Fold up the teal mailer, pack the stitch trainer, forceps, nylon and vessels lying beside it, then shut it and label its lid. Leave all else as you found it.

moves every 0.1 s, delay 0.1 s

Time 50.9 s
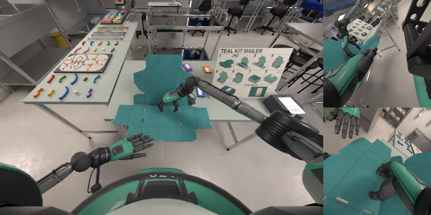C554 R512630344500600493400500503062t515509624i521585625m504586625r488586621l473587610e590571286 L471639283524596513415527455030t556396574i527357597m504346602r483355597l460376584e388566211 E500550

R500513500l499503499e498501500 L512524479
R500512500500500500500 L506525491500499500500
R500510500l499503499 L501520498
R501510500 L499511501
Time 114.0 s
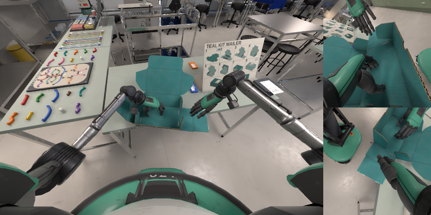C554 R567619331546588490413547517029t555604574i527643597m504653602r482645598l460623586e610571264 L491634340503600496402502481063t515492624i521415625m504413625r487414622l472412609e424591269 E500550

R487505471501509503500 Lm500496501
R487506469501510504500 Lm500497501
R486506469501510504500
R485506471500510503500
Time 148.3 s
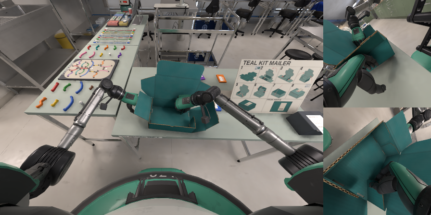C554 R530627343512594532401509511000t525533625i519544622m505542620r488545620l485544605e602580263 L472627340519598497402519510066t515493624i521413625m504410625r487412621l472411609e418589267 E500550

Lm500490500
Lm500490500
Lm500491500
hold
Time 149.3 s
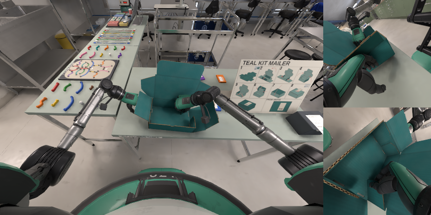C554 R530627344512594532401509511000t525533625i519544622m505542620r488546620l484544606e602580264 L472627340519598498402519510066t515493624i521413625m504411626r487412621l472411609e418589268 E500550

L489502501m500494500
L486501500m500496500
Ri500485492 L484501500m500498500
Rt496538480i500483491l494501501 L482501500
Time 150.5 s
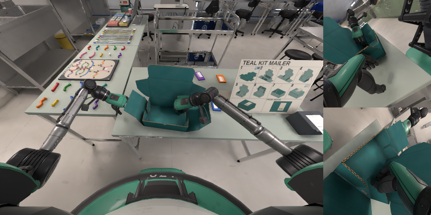C554 R528628343510595530401507510000t525540624i520550624m505542620r488545619l475549608e601581264 L451628339517599498402517511065t515493624i521413625m504413625r487412621l472411609e409586265 E500550

Rl501499500 L480500499
L487500499
Rt494533483l498501501
L500500501
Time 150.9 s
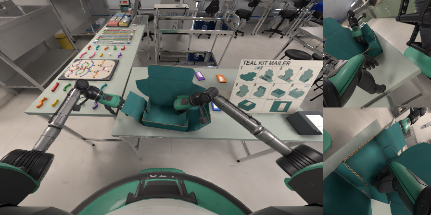C554 R528628343510595530401507510000t525540624i520550624m505542620r488545619l476549608e601581264 L443627339517599498402517511065t515493624i521413625m504413625r487412621l472411609e407584264 E500550

hold
Rt497526488i500482491l499500500
R502501500t498509497i500494497l500499500
R503499499t500499500i500501500m500501500r500501500l500500499
R503499499i501501500m500502500r500502500l500501500
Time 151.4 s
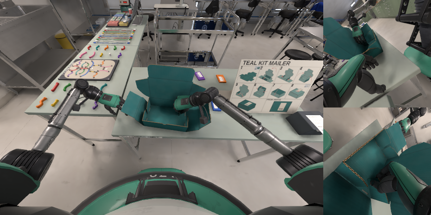C554 R529628343510595530401507510000t526539624i519550624m505542620r488545619l474549609e601581264 L443627339517599498402517511065t515493624i521413625m504413625r487412621l472411609e407584264 E500550

Rt499498500i500502500m500502500r500503500l500503500
R500500500t499498500i500502500m500503500r500503500l500504500
R500498500t497495500i500507500m500509502r499508501l500507500
R501487499t493488500i501514501m499514503r500513501l499512501
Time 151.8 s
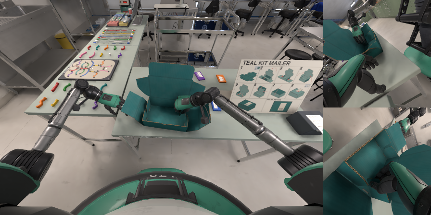C554 R529628342510595530401507510000t526536624i520553624m505545620r488548619l475552608e602580264 L443627339517599498402517511065t515493624i521413625m504413625r487412621l472411609e407584264 E500550

R502475497t492485500i501517501m499518504r500518502l498518501
R502468495t493483500i501519501m500519503r500520502l497520501
R503467495t496483500i500518500m500519502r500520501l499517500
R502468495t497486500i500515500m500520502r500520500l500518500
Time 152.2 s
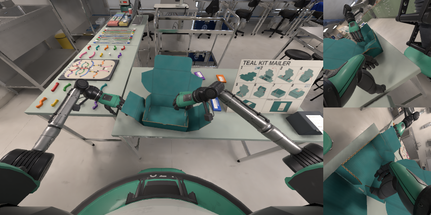C554 R530618341510595530401507510036t517519625i521573626m504567624r488569622l472573610e604578264 L443627339517599498402517511065t515493624i521413625m504413625r487412621l472411609e407584264 E500550

R503472496m500516501r500513500
R501482498r500508500l500507499
hold
R500499500
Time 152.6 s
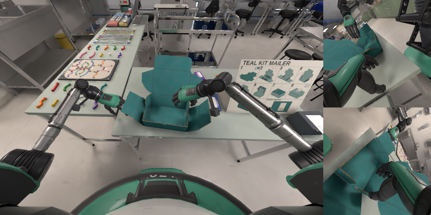C554 R531609340510595530401507510062t515508625i521585626m504585626r488585622l473587610e606575265 L443627339517599498402517511065t515493624i521413625m504413625r487412621l472411609e407584264 E500550

hold
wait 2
R500500499
R500500498
hold
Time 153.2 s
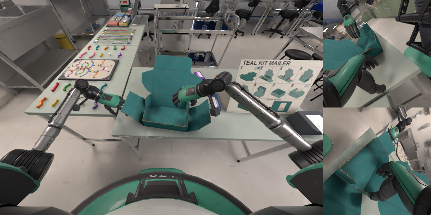C554 R531609340510595530401507510063t515507625i521585626m504585626r488586622l473588609e606575265 L443627339517599498402517511065t515493624i521413625m504413625r487412621l472411609e407584264 E500550

hold
hold
R496503499494501502500 L499499501500498495500
R490507498489502504500 L499498502501496490500
R486510498485502505500 L498498502501494486500
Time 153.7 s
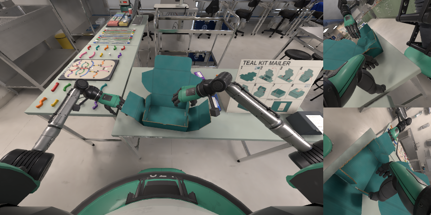C554 R530609339509596527401507511063t515507625i521585626m504585626r488586622l473588609e606575266 L443627339519598498402519510065t515493624i521413625m504413625r487412621l472411609e407584264 E500550

R485511497484502505500 L498497502501494486500
R485514497483503505500 L498497503500494486500
R486518497484503505500 L499497503501494486500
R491528498489502504500 L499498502501494485500
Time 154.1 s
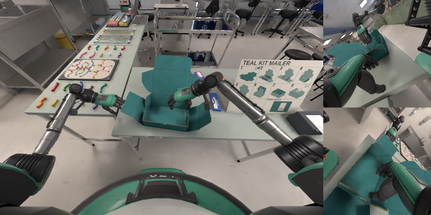C554 R524614337503600505401502513063t515507625i521585626m504585626r488586622l473588609e599578271 L443626340538592501408538502065t515493624i521413625m504413626r487412621l472411609e408586262 E500550

R495536498494501502500 L499498502501494485500
R498537498497501501500 L499498503501494485500
R499531500 L499498503501494486500
R500524500 L500498502500494486500
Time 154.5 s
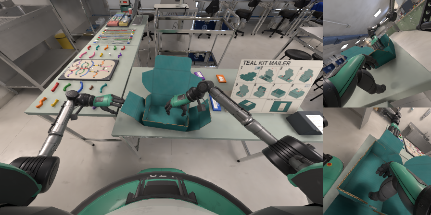C554 R521627336499600493401500515063t515507625i521585626m504585626r488586622l473588609e594582271 L443625342557582507418557495065t515493624i521413625m504413626r487412621l472411609e411588261 E500550

R500517500 L500498502500494486500
R501513500 L499498502501495486500
R501511500 L500498502501495488500
R501510499 L500499501500497493500
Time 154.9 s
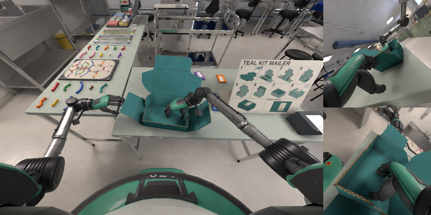C554 R521635336499600493401500515062t515507625i521585626m504585625r488586622l473588609e593584270 L443623343571569513432572489065t515493624i521413625m504413625r487412621l472411609e414590261 E500550

Rt500501500
R502510499m499502501
L501501502500500500500
Rt500503500m499503502
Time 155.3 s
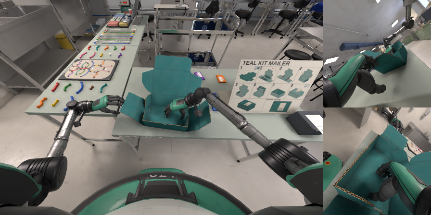C554 R521635337499600494401500515063t515506624i521585626m504584624r488586622l473588609e592584270 L443623343575564515437577488065t515493624i521413625m504413625r487412621l472411609e415591262 E500550

Rm499503502
L502500501
Rm499504502 L510498500500502500500
Rt501503500 L520496499500503500500
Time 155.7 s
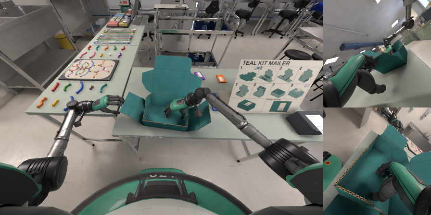C554 R521635337499600494401499515063t515507624i521585626m504584624r488586622l473588609e593584270 L444623344575564515437577488065t515493624i521413625m504414625r487412621l472411609e416591262 E500550

Rm499504503 L526495499500504500500
Rt501504500 L527496499500504500500
Rm499505503 L526496499500504500500
L525496498499504500500
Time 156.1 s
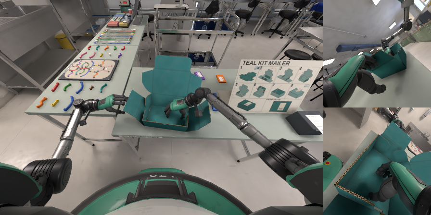C554 R521635337498600494401499515063t515507624i521585626m504584625r488586622l473588609e592584270 L453621342576564511436577491065t515493624i521413625m504413625r487412621l472411609e418593261 E500550

L525495498500504500500m501499500
Rt501504501 L524495499500505500500
Rm498506503 L523494499500505500500
Rt501505501 L522493500500506500500
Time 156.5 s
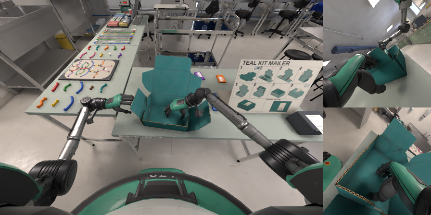C554 R521635337498600494401499515063t515507624i521585626m504584625r488586622l473588609e593584270 L463619341576564506436577495065t515493624i521413625m504413625r487412621l472411609e422594261 E500550

L521493500500506500500
Rt501505500m498507502 L520492501500507500500
L521493500500507500500
L521494500499507500500i500495501m499500500
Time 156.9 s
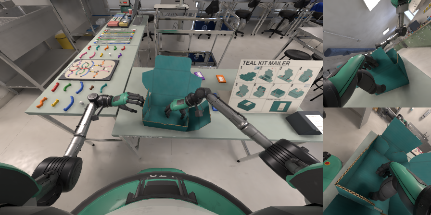C554 R521635337498600494401499515062t515507625i521585626m504584625r488586622l473588609e593584270 L472616340576565500435576501064t515493624i521417625m505413625r487412621l472411609e425594263 E500550

Rm498507502 L519495501499508500500
Rm498507502 L517496502500508501500i500496500
L515499501501506506500
Rm498508502 L512503501501504512500
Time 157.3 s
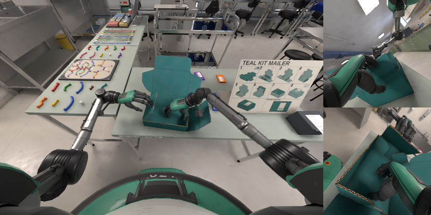C554 R521635337498600494401499515062t515508625i521585626m504585625r488586622l473588609e593584270 L480613340576565491436576508066t515493624i521413626m504413625r487412621l472411609e428593268 E500550

L509505501502502516500i500501500
Rt501505500 L508507501503501517500
Rt501505499 L507507500503500517500i500502500m500499500
L506507501502500515500
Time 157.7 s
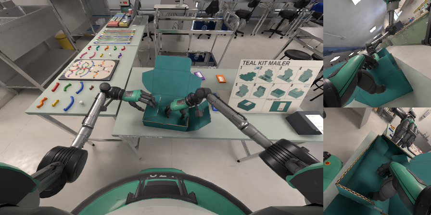C554 R521635337498600494401499515062t515508625i521585626m504585625r488586622l473588609e593584270 L483615339561579491422562513065t515493624i521412625m504414625r487412621l472411609e427592269 E500550

Rm499508501 L504505501501500509500
Rt501502500 L502504501500500504500m501500501
Rt501501500
Rt501500501m499508502
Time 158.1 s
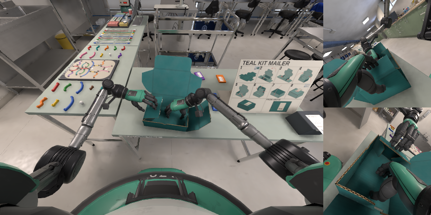C554 R521635337497600495401498515059t515511624i521585626m504585625r488586622l473588609e593584270 L484616339550586493415550514066t515493624i521413625m504412624r487412621l472411609e425592269 E500550

Rt501499501m499509502 Lm500501501
hold
Rt500498500 L500504501m500502501
Rt500497500 L497504502
